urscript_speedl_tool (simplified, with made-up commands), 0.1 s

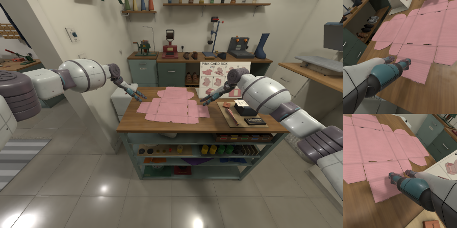R 320 489 648, 15 96 -22, -54 27 80, 58, tips 89 108 107, 47 181 115, 8 192 124. L -314 489 714, -19 96 -18, -69 -27 -67, 59, tips 89 -108 107, 46 -181 115, 8 -194 120. Base. Head 0 40. Camera 1362, 0 64 77, 100 0 0

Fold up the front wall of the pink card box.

right: speedl(in_tool([-0.019, 0.019, 0.114, 0.00, 0.00, 0.00]), a=5)
right: rq_move(129)
right: set_thumb([0.000, 0.000, 0.000])
right: set_index([0.000, 0.000, 0.000])
right: set_middle([0.000, 0.000, 0.000])
left: speedl(in_tool([0.010, -0.053, 0.103, 0.00, 0.00, 0.00]), a=5)
left: rq_move(128)
left: set_thumb([0.000, 0.000, 0.000])
left: set_index([0.000, 0.000, 0.000])
left: set_middle([0.000, 0.000, 0.000])
set_base([0.000, 0.000, 0.00])
set_head([0.00, 0.00])
